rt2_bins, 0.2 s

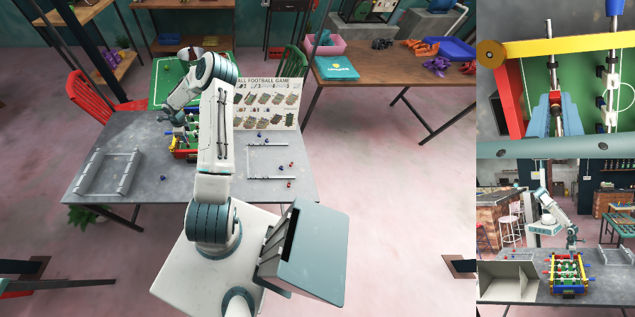R 448 -367 93, 0 0 -100, 41 -91 1, 13. Base. Head -67 56. Camera -50 85 811, 22 -52 -83, -92 -39 0

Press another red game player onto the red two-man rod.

0 128 128 129 128 128 128 240 128 128 128 128 128
